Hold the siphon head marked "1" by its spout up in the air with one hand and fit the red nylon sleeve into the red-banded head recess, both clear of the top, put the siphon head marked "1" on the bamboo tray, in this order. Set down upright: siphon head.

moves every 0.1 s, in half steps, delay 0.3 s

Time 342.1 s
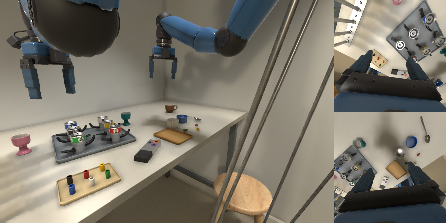C514 R495509434494600503596505526094e549478377 L420517358500600500529500596094e472484302

hold
R500502498500512500500 L500500498500486500500
R499504498498532501496 L502504499502464500496
R496508493495556505500 L505508497502438499500
R492514490492576506495 L508514494504416499495
R487522485490584506500 L510520492507404498500
R484526480488586507493 L513524491509402496492
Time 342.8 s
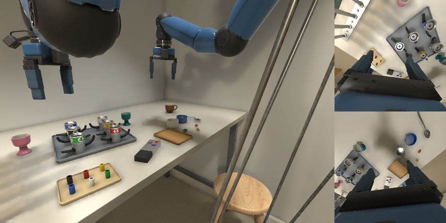C514 R495510434494600503599506509090e549478376 L421518358499600501510499599090e472484301

R479530474486586509500 L517528488510402494500
R476532470483586510492 L522532485512402493491
R473534467479586509500 L523532483516402492500
R472532464477586509492 L525530481517402488491
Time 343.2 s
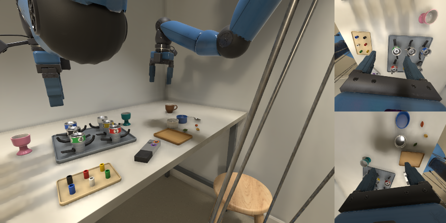C514 R492515430489599500585509447078e550479374 L423523356500600506442495581077e475486297

R470526462475586508500 L527526480518404484500
R469526460471584508491 L527522480519404482490
R466524461470584507500 L527518480518404478500
R467520459468584507492 L527516480518406476492
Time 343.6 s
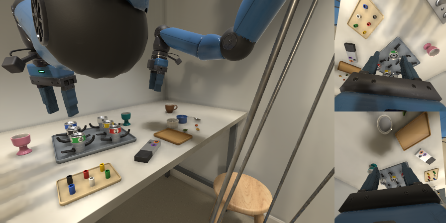C514 R485523423481598494534501406062e552481371 L428530352499598518402496519059e483490288

R467520459464582504500 L527516480519406472500
R466522461462580503493 L527518480520406470493
R468524462461580501500 L527522480519408465500
R470526462459580498496 L527528480519410461496
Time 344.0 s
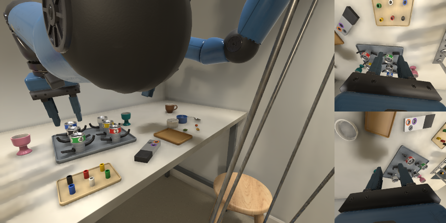C514 R479527415471595488479482404045e553483368 L434534348498596529411512457041e492492278

R472530464456578496500 L525532481518412461500
R473532467456576496500 L523534483516412459500
R474534469454576493500 L520536484517414455500
R478536472453576489497 L517534488515414454500
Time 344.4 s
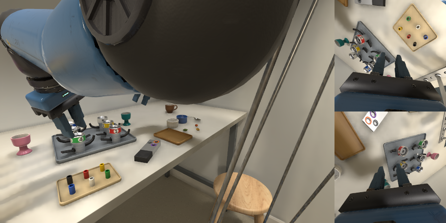C514 R470534406460590481426456450034e554485365 L440539343498590543475541412030e502493269

R481534477454574487500 L515532489512416451500
R486532482454574485500 L513530491510416449497
R489528485455572483500 L508526492508416448500
R491524487455572481500 L508522494508418448500
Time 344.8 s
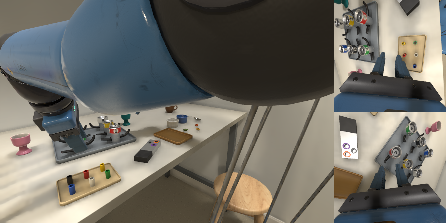C514 R465542399453585476412455516031e554485363 L445547340498586551548546425030e510492264

R492520490459566482500 L507518496507426452500
R494516492464554485500 L505514497505438460500
R495510495474538490500 L502510499503454472500
R497504497483524494500 L502506499502472482500
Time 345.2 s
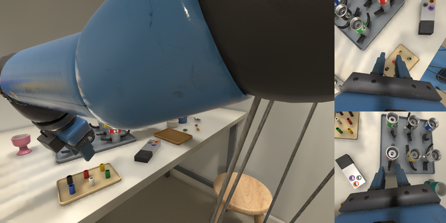C514 R462547396449582474429477566031e554485363 L446552338498584554591524467030e513491262

R499502498493512496500 L502502499502486490500
R500500500498504500500
hold
R502500500500500500500
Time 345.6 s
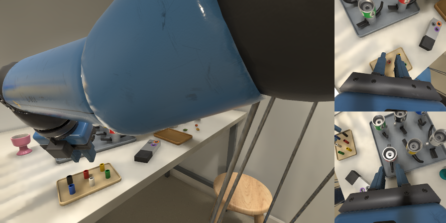C514 R461550395448581473453500588031e553485363 L447555338497583556600500504027e514491262

hold
R500500500
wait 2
R496510501 L500506500
R491522502500498500496 L499514498498500500497
R486536499 L499522498
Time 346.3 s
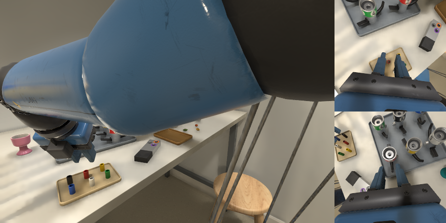C514 R461550395448581473454500589031e553485363 L447555338497583556600500505027e514491262

R484544496500498500495 L498526500
R487540495 L500524500
R491532494 L500520500
R495522495 L502512499
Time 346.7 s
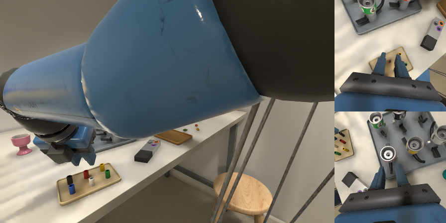C514 R459555395448581472453500588031e550483365 L447558337498583555600500505027e514491262

R497512497 L500506498
hold
L500500500
R500500500500500500474 L502500500500500500476
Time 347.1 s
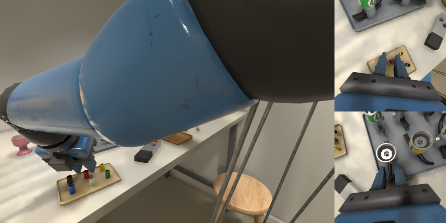C514 R457562394448581472453500588026e545480368 L447562338498583555600500505024e513491263

hold
L500500500
hold
hold
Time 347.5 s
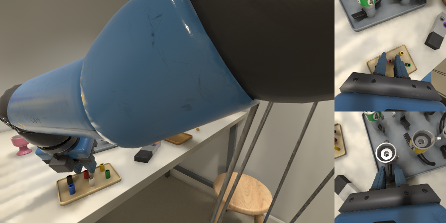C514 R457563394448581472453500588026e545480368 L447563337497583555600500505024e513491263

hold
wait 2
R500490500 L500484500
R500476500 L502466500
R500452500 L504442507500506500500
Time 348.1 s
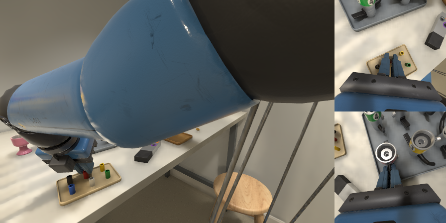C514 R457563394448581472453500588010e545480368 L447563337498583555600500505011e513491263

R503434495 L506424516500514500500
R511428478500496500500 L512424528500524500500
R520434458500492500500 L519436540502532500500
R529456441500490500500 L520442544502536499500
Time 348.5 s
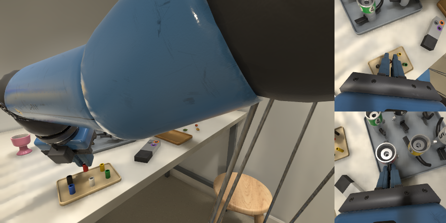C514 R457558394448581472453500588010e547482366 L447556338498583555600500503011e514491262

R533480432498488500500 L518444543500538498500
R529494437498488501500 L518444543500538500500
R524496452498490501500 L520444544500538500500
R516498467500494500500 L522444544500538498500
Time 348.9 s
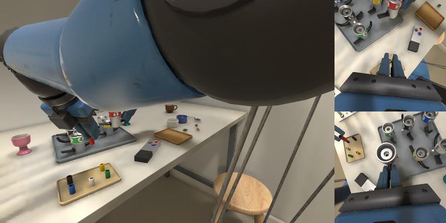C514 R461544386450581471449499586010e556487358 L451541346510583555598500481011e508492265

R510500482500496500500 L521448548500536498500
R504500491 L521464558500524498500
L523484567500514500500
L521502557
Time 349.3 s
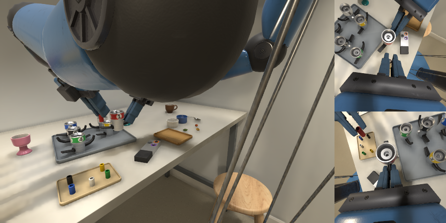C514 R466543375452581467443500582010e562490352 L456528355526583550589500454011e498493272

L515514541
L507518520
L501516504
R500498500 L500508500
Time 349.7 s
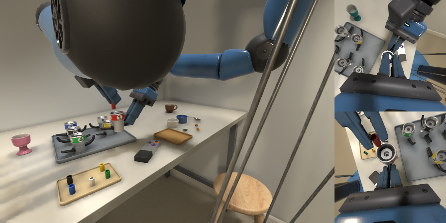C514 R466543374452581466442500582010e563490352 L461524368532583545582500442011e491492281

hold
hold
hold
L500500498
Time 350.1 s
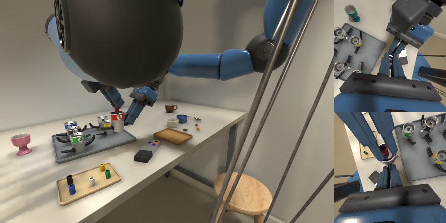C514 R467543374452581466442500582010e563490352 L461527371532583546582500443011e491492282

L500500498
hold
hold
L499504498
L497508497
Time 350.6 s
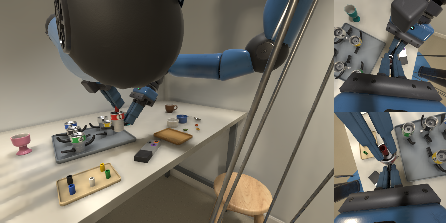C514 R466543374452581466442500582010e563490352 L462527371532583546582500443011e491492282

L499508498
hold
L500504500
L500506500
L500506500
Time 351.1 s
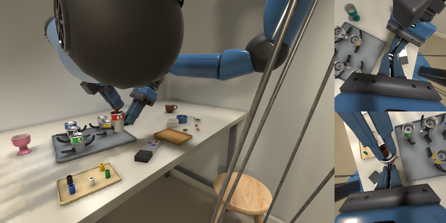C514 R466543374452581466442500582010e563490352 L461529371532583546582500443011e491492282

L500504500
L500504500
L500504498
L500504498
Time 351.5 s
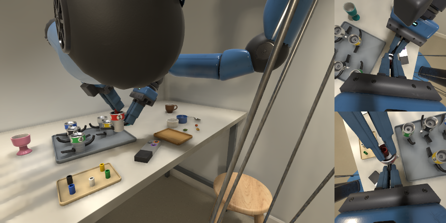C514 R466543374452581466442500582010e563490352 L461530371532583546582500443011e491492281

hold
L500502500
hold
hold
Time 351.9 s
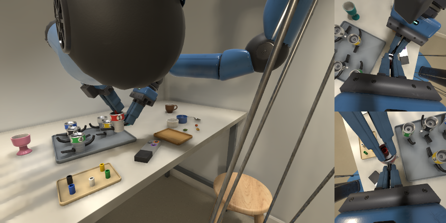C514 R466543374452581466442500582010e563490352 L461531371532583546582500443011e491492281

hold
L500498500501500496500
L500500500503500495500
L500502500
L500506498
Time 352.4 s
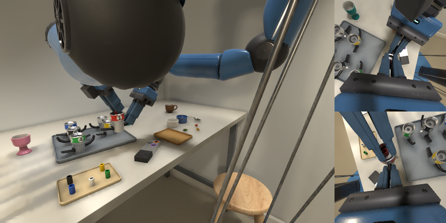C514 R466543374452581466442500582010e563490352 L461531371532583546582500443011e491492281

L502506499
L502506500500500500510
L502502500500500500504
hold
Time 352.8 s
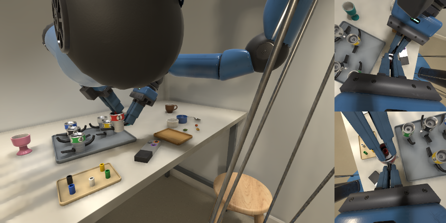C514 R466543374452581466442500582010e563490352 L461532371534582547582499443011e491492281

hold
hold
hold
hold
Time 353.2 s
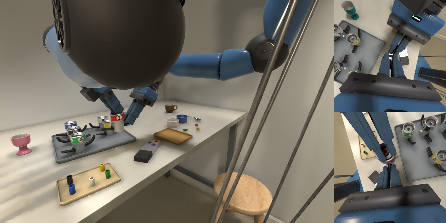C514 R467543374452581466442500582010e563490352 L461532371534582547582499443015e491492281

hold
L500492500
L499482498500500500512
L493468488
R502500500 L483460475500500500540
R507500504500502500500 L468466455500500498540
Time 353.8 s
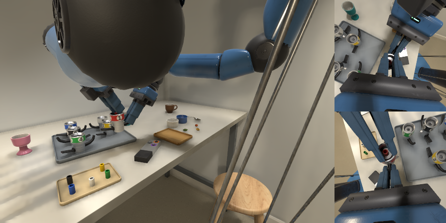C514 R466543374452581466442500582010e563490352 L461531370534582547582499443015e491492281

R517500508500506500500 L456476436500500498540
R529502515500510500500 L458484436500500500540
R541504524500516502500 L465486448500500500540
R559506537500522502500 L476490463498500500526
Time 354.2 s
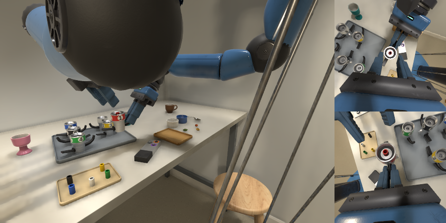C514 R468543374452581467443500582010e563490352 L455524363534581547582499443046e491492280

R572508544500526502500 L487494478
R579510548500528500500 L494498492
R582510551500530500500
R584510551500530500500
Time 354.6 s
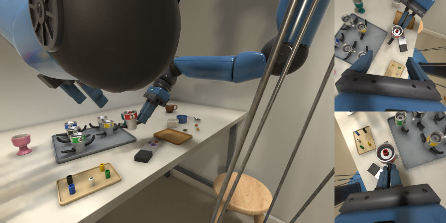C514 R478544381447580473455500589010e571492348 L448522353534581547582498443094e490492278

R582514551500530500500
R577522549500528500500
R570530543500526500500
R556536534500520500500
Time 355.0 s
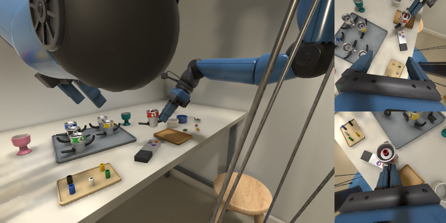C514 R497547391442580486476500597010e582493340 L448521352534581547582498443094e490492278

R541534524500514500500
R525526516500510500500
R514516510
R505508503 L500500498
